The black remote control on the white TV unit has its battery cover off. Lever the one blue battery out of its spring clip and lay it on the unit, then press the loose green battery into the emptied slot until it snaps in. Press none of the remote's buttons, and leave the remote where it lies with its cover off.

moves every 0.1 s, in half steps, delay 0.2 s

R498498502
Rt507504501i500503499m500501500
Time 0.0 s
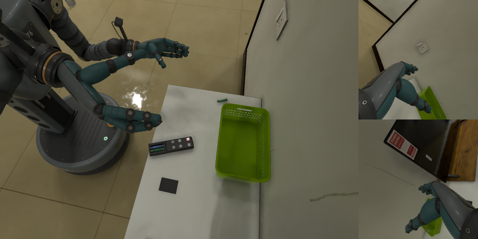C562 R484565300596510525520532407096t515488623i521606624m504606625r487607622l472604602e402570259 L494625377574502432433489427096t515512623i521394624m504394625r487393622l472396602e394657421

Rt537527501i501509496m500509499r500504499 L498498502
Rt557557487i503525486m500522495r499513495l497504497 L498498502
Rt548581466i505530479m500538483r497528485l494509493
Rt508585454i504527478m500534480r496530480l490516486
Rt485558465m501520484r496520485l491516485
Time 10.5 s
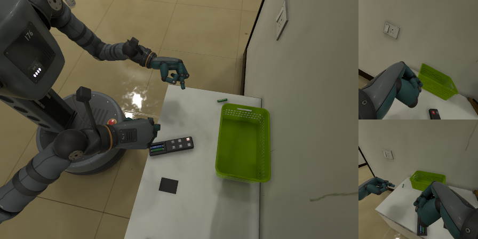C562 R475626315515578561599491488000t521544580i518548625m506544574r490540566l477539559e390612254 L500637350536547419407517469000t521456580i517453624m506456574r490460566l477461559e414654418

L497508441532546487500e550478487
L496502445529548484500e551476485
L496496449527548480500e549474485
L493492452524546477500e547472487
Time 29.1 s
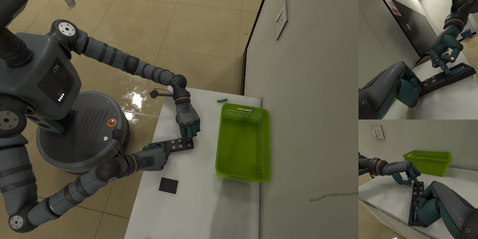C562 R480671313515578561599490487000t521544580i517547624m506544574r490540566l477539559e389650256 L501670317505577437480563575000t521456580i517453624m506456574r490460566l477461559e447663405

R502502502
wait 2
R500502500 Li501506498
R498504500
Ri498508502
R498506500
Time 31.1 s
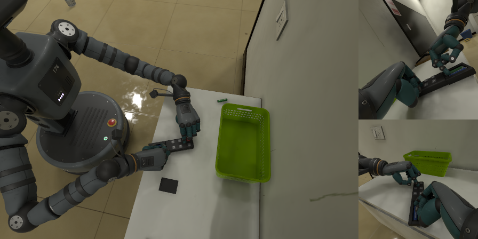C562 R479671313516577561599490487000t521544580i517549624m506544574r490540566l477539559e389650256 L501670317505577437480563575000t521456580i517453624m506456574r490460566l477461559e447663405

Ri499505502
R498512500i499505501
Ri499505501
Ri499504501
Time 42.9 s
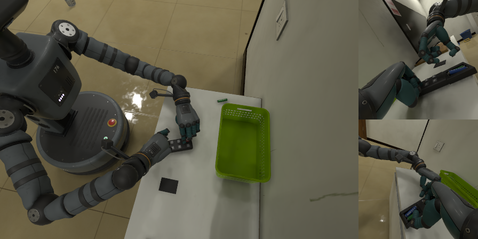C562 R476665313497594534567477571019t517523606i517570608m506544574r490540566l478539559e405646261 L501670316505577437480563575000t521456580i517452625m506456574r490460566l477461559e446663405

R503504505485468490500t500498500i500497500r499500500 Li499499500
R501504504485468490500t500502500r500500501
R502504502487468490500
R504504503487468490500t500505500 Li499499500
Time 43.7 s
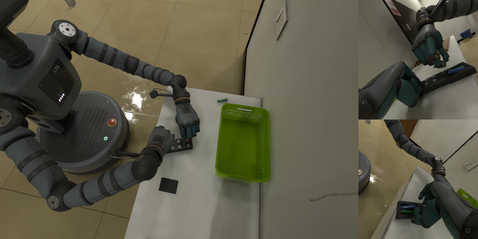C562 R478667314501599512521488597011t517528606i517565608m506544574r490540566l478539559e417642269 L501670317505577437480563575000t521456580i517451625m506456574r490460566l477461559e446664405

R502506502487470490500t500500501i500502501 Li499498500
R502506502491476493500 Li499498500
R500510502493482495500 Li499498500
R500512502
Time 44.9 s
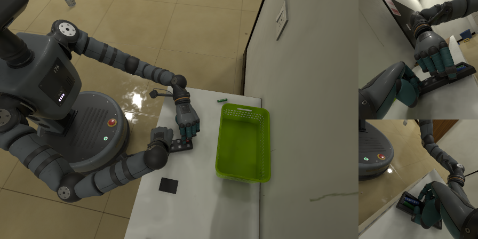C562 R479674314508600501491500600010t518529607i518564608m506544574r490540566l478539559e421642273 L501670317505577437480563575000t521456580i517450625m506456574r490460566l477461559e446664405

R498500500t500502500i500498500
Rt500505500i500495500
Ri500495500
Ri500495500 Li499497500
Rt500502500i501495500 Li499497500
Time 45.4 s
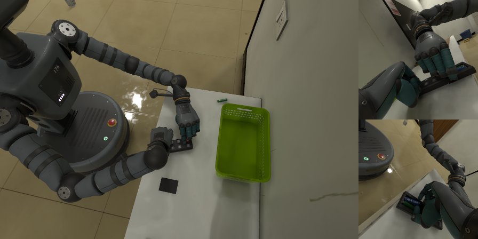C562 R479674314508600501491500600005t518532607i518561608m506544574r490540566l478539559e421642273 L501670317505577437480563575000t521456580i517450625m506456574r490460566l477461559e446664405

Ri501495500 Li499497500
Rt500502500i501495500 Li499497500
Rt500499499i500499499
Rt500502497i500497497m500500499r500500499l500500499
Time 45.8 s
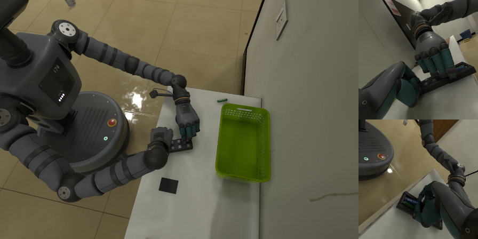C562 R479674314508600501491500600000t517534607i519556608m506544574r490540566l478539559e421642273 L501670317505577437480563575000t521456580i517449625m506456574r490460566l477461559e446664405

Rt501506496i501494496m500500497r500500497l501500497
Rt501507496 Li499498500
Rt501508497i502493497m500500497r500500497l501501497 Li499498500
Ri501492496m500500497r500500497 Li499498500
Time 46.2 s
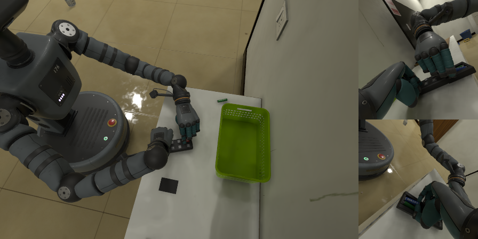C562 R479674314508600501491500600000t518535606i519555608m506544572r490540564l479539557e421642273 L501670317505577437480563575000t521456580i517449625m506456574r490460566l477461559e446664405

Rm500500497l501501498 Li499498500
Rm500500497r500500497l500500498 Li499498500
Li499498500
Rm500500497r500501497l500500498 Li499498500
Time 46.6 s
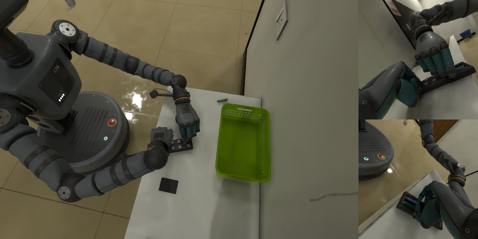C562 R479674314508600501491500600000t518535606i519555608m506544568r490540560l479540554e421642273 L501670317505578437480563575000t521456580i517449625m506456574r490460566l477461559e446664405

R500498500 Li499498500
R500492500m500500497l500501498
R500486502m500501498r499501499
R500480500e503482496
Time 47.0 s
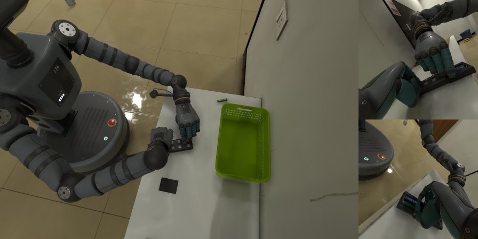C562 R479673314508600501491500600000t518535606i519555608m506544564r490541557l479540552e421642273 L501670317505577437480563575000t521456580i517449625m506456574r490460566l477461559e446664405

R500476498500502500500e503482496
R505478491501512504500r500501499l500501499
R513484484503520507500 Li499499500
R518490476503526509500 L500516502
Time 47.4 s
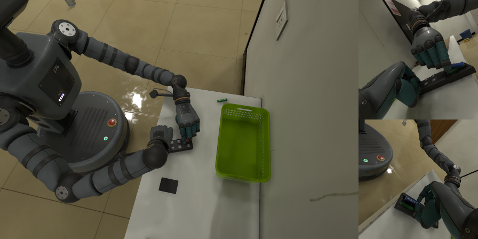C562 R479669313508600501493500600000t518535606i519555608m506545563r490542557l478541551e421639273 L501670317505578437480563575000t521456580i517449625m506456574r490460566l477461559e446663405

R520496473502532510500 L500512502
R521500471502534510500 L500506502
R521500471502534510500 L500498502
R521498471503534509500 L499486504
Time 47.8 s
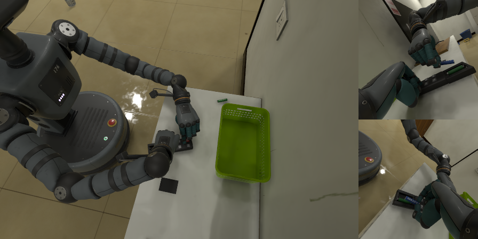C562 R484668307500600503518497598000t518535606i519555608m506545563r490542556l478542550e421637272 L501670317505578437480562576000t521456580i517450625m506456574r490460566l477461559e447663405

R521498471503534509500 L499474506500500498500
R521498471502534510500 L499464518i499498500
R521498471502534510500 L503462535i500499500
R521500471502534510500 L504464555i500500501
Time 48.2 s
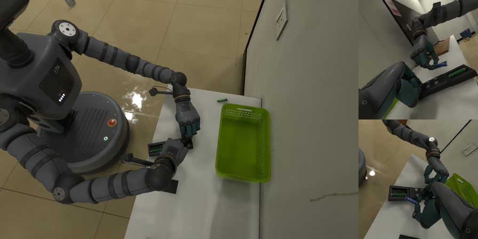C562 R489668300493600506543497590000t518535606i519555608m506545563r490542556l478542550e422636272 L501666319505578438480562576000t521456580i517452625m506456574r490460566l477461559e448662407

R518502472502534510500 L502464567i500499500
R515510478503528509500 L501466571
R511520481501520504500 L502470569i500501500
R505530491500512502500 L502476555i500502499
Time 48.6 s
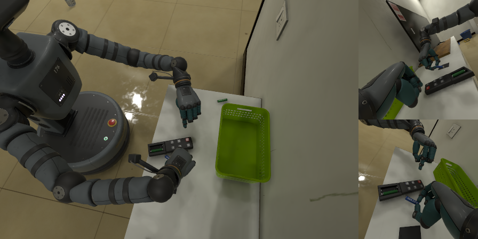C562 R493668294487598511564500577000t518535606i519555608m506545563r490542556l478542550e422634273 L502658332506578438480562576000t521456580i517452624m506456574r490460566l477461559e448660416

R501536496 L502482537i500501500
R500532500500502500500 L501490518i500499500
R498522500 Li500499500
R498512500
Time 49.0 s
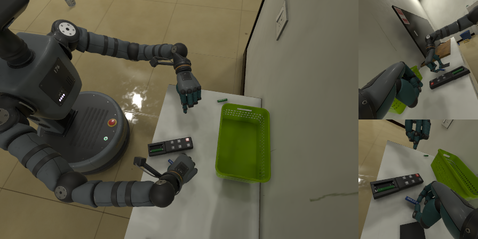C562 R494676293486598512568500573000t518535606i519555608m506545563r490542556l478542550e422637273 L503654341505578438480562576000t521456580i517452625m506456574r490460566l477461559e448659421

R498506500
hold
hold
R498500502
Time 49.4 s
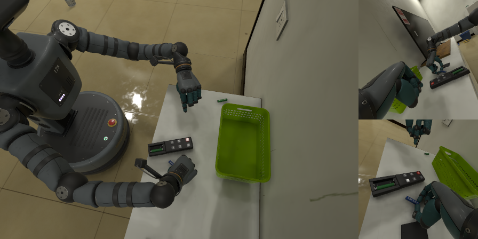C562 R494677293486598512568500573000t518535606i519555608m506545563r490542556l478542550e422638273 L503654341505578438480562576000t521456580i518455624m506456574r490460566l477461559e448659421

Rt500507497i502492495r500501500
hold
hold
Rt500504498i501495497
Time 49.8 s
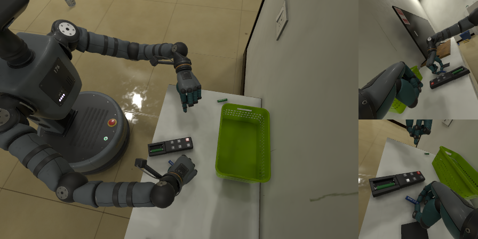C562 R494678293486598512568500573000t518535606i520555608m506545563r490543556l478542550e422639273 L503654341505578438480562576000t521456580i518455624m506456574r490460566l477461559e448659421

Rt500501500i499499500
Rt500499500i499501500 L498500502
Rt500498500i499502500
Rt500497500i500502500
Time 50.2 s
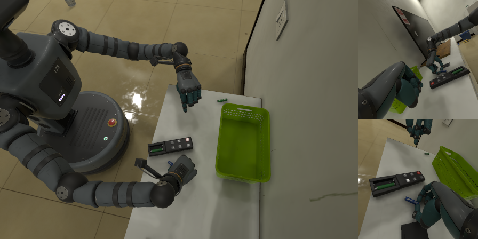C562 R494677293486598512568500573001t518535607i519555608m506545563r490543556l478542550e422638273 L503654341505578438480562576000t521456580i518455624m506456574r490460566l477461559e448659421

Rt500497500i500503500
Rt500494500i499508500m500499503r500498502l500499502
Rt500497500m500499507r500499503l500499503
Rm500498507r500498507l501498506
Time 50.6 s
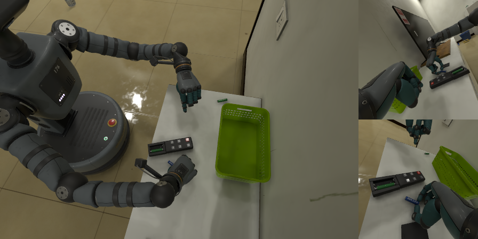C562 R494678293486598512568500573005t518531606i519558608m506545563r490543556l478542551e422639273 L503654341505578438480562576000t521456580i518455624m506456574r490460566l477461559e448659421

Rm500500506l501499503
Rm500500504r500500502
Rr500500502l500500502
Rm500500502r500500502
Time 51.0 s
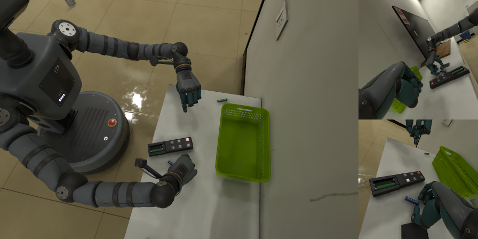C562 R494678293486598512568500573010t518529606i518564608m506543572r490541563l478540556e422639273 L503654341505578438480562576000t521456580i518455624m506456574r490460566l477461559e448659421

Rr500499503
Rr500500502l500500502
Lt500500501i499497501
Lt500499510i498485504
Lt498512534i497465505
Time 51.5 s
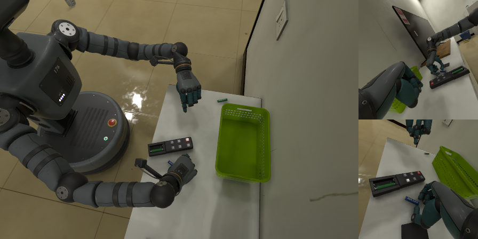C562 R494678293486598512568500573010t518529606i518565608m506543574r490540566l478540558e422639273 L503654341505578438480562576000t521456580i518455624m506456574r490460566l477461559e448659421

Rl501499501 Lt495539542i497456502l501500500
Lt495551529i500461498
Lt497540509i501473495l501500500
Lt499522498i501485496
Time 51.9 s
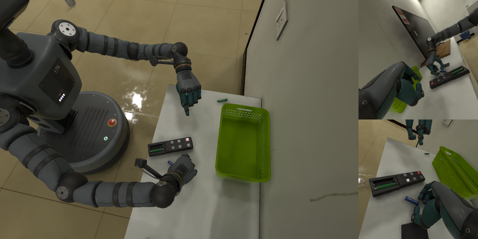C562 R494678293486598512568500573010t518529606i518565608m506543574r490540566l479539560e422639273 L503654341505578438480562576029t517480622i514415628m506456574r490460566l478461559e448659421

hold
hold
R498494502 L505500509505500497500t500493501i500503500
R498486500 L515502519509498493500t500486502i500509501
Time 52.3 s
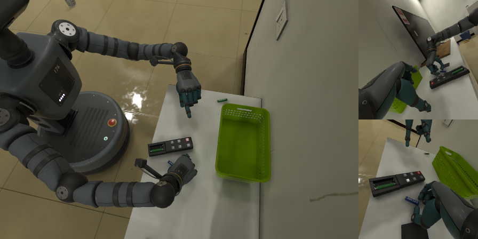C562 R494678293486598512568500573010t518529606i518565608m506543574r490540566l479539560e422639273 L503654341505578438480562576068t515511623i515397625m506456574r490460566l478461559e448659421

R496476497 L525506532516496486500t500485499i500511500
R493466495 L535510546523494481500t499487492
R482456487 L541510553527492480500t500488486i500503497
R471452479e482482475 L543510553527492480500t500490485i499506490
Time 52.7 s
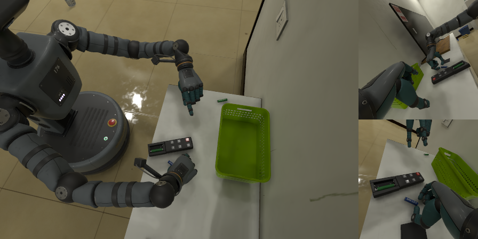C562 R493674292486598512568500573010t518529606i518565608m506543574r490540566l479539560e421637272 L507655347512583446483555581048t516496623i515410627m506456574r490460566l479461559e449655424

R460452468500502498500e467484463 L541512553527492480500t501490490i500511482
R451454462501504492500 L541512553530492478500t501488495i501510485
R442462455504508484500 L543512549530494478500t501493498i502509492
R433472449507510479500 L544512543527494480500i502510498
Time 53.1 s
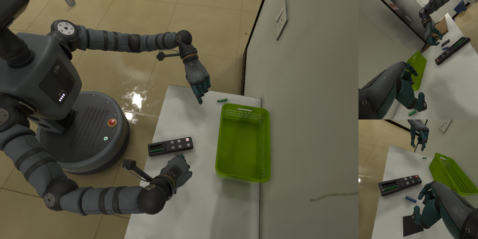C562 R487664287488599512569499572010t518529606i518565608m506543574r490540566l479539560e413634264 L518659359528589465485540590028t516482607i515421612m506456574r490460566l479461559e451650427

R427480446508512475500 L542514529523494481500t501496500i501507500
R427482446508514473500 L545514513521494483500t500495500i500505500
R429482449508516473500 L545514499521494485500t500501500i500501500
R434484454508514475500 L546512493519494485500t500498498i501508497m500500498r500499498l500500499
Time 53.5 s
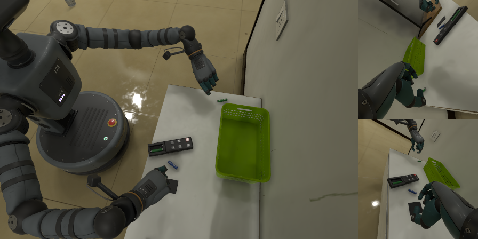C562 R473658276507598517573483566010t518529606i518565608m506543574r490540566l479539560e389637252 L528662368543589485485524596016t517475606i517431608m506456574r490460566l479461559e453646425

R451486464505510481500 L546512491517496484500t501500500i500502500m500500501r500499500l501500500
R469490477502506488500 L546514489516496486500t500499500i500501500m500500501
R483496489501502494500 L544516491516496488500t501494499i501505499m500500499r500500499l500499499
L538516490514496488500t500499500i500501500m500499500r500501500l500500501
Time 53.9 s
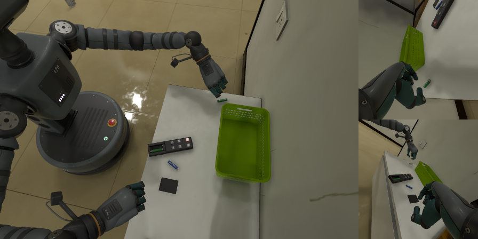C562 R461654266526595520575468557010t518529606i518565608m506543574r490540566l479539560e368630248 L539665367552585499484511598011t517473606i518436607m506457574r490459566l479461559e456642417

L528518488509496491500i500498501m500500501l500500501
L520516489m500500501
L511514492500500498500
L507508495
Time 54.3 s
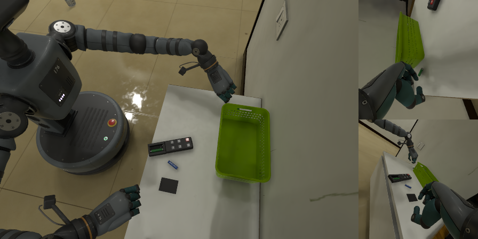C562 R460654266527594520575466557010t518529606i518565608m506543574r490540566l479539560e367629248 L547669364558581508482504598010t518471606i518436607m506456574r490460566l479461560e458638408

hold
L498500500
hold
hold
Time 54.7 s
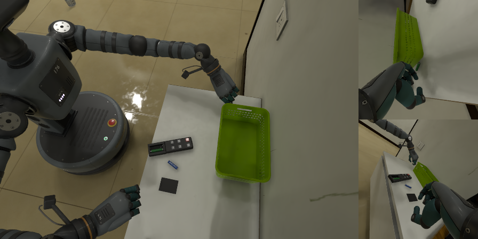C562 R460654266527594520575466557010t518529606i518565608m506543574r490540566l479539560e367629248 L549670363558581508482504598011t517472606i518435608m506456574r490460566l479461560e458638406

L495498503498496502500
L495496503495490505500
L493494505492482511500
L493492507490476515500
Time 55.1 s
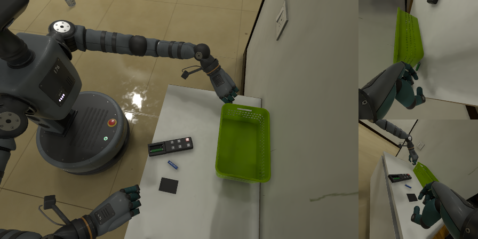C562 R460654266527594520575466557010t518529606i518565608m506543574r490540566l479539560e367629248 L549670364556582508478505597011t517472606i518435608m506456574r490460566l479461560e458638407

L492490511487474516500
L490490511487472518500
L491492509487472518500
L491492507487472516500
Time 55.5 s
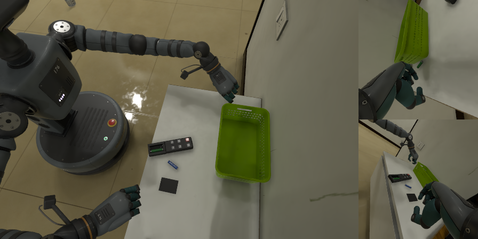C562 R460654266527594520575466557010t518529606i518565608m506543574r490540566l479539560e367629248 L547669365546588511461509592011t517472606i518435608m506456574r490460566l479461560e458637408

L489494504487472518500
L488496500487472518500
L486496496487472518500e500488498
L485496494487472518500
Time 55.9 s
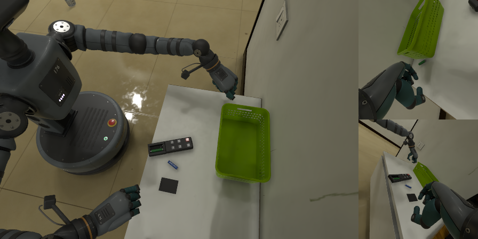C562 R460654266527594520575466557010t518529606i518565608m506543574r490540566l479539560e367629248 L544668366528595510439510578011t517472606i518435608m506456574r490460566l479461560e458636407

L485498494485470518500
L485500492485472516500
L487500494487472516500
L486498496489474517500
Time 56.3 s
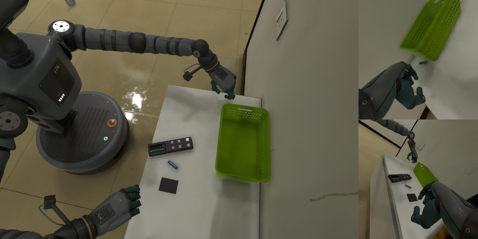C562 R460654266527594520575466557010t518529606i518565608m506543574r490540566l479539560e367629248 L541668364515599505424509564011t517472606i518435608m506456574r490460566l479461560e459635408

L488498496492480513500
L492498497493488509500
hold
hold
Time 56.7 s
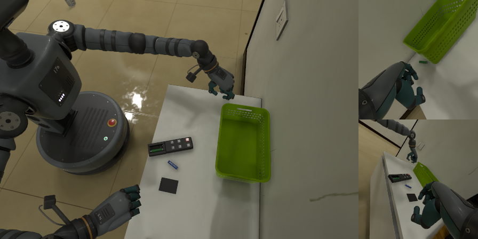C562 R460654266527594520575466557010t518529606i518565608m506543574r490540566l479539560e367629248 L538668363503600498413504549011t517472606i518435608m506456574r490460566l479461560e459634406

hold
L498500502t500505506i499492505m500499505r500500501
Lt500523515i498471509m498488524r499498515l500501504
Lt499545512i501454505m497454540r497477541l499494528
Lt497552497i504451495m498424528r495432544l494461544
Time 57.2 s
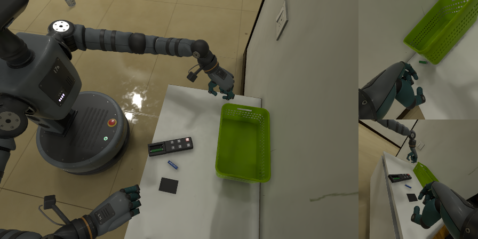C562 R460654266527594520575466557010t518529606i518565608m506543574r490540566l479539560e367629248 L538668363503600498413504549018t517475610i517429612m506456578r490460567l479461560e459634406

Lt497538488i505466491m500428506r497419522l491420522
L498498502t497520486i503483492r501442498l491424494
Lt500508492r502477492l496457478
Lr501488493l500487487
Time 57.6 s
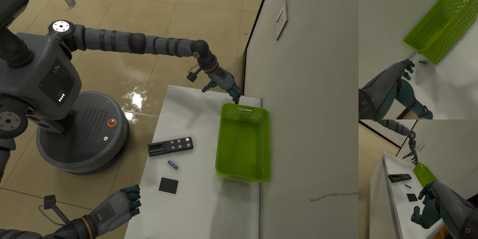C562 R460654266527594520575466557010t518529606i518565608m506543574r490540566l479539560e367629248 L538668363503600498413504549096t515531612i521373609m504377612r486388614l471400603e459634406

L498500500m500499499l500496495
L497502495
L497506491
L496510483
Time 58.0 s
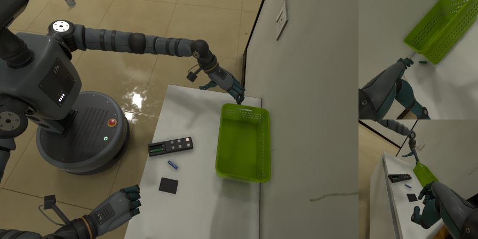C562 R460654266527594520575466557010t518529606i518565608m506543574r490540566l479539560e367629248 L538668363503600498413504549096t515536606i521370607m504370608r487371605l469376584e459634406

L496516475502498502500
L496518471
L496518473
L497516481500500500500
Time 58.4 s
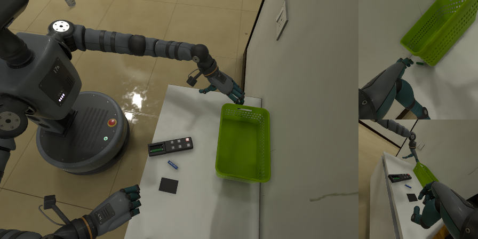C562 R460654266527594520575466557010t518529606i518565608m506543574r490540566l479539560e367629248 L538671358502600499412502548096t515536606i521370607m504369608r487370604l469376585e459634401

L498516490
L499510494
L498506498
L498506500
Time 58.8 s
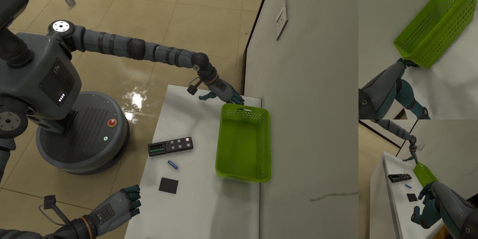C562 R460654266527594520575466557010t518529606i518565608m506543574r490540566l479539560e367629248 L538674354502600499412502548096t515536606i521370607m504369608r487370604l469376585e458635398

L498510502
L496508501
L495506503
L497506508
